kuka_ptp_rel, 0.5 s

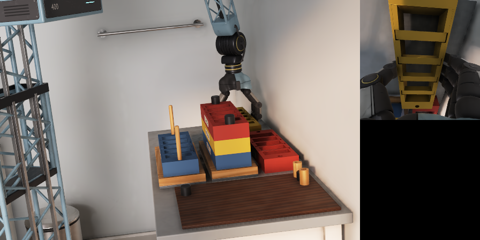R joints -37 75 9 90 -32 17 44, 544 462 46, 2 1 -100, 90 43 2, 94, tips 0 -61 176, 30 56 178, 0 56 178, -30 56 178. Torso joints 818. Base. Camera 1041 -1423 537, -35 91 -24, 94 33 -9

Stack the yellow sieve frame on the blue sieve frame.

PTP_REL {A1 3.23, A2 -13.94, A3 3.71, A4 9.70, A5 0.79, A6 5.15, A7 -0.89}
GRIP(78.9)
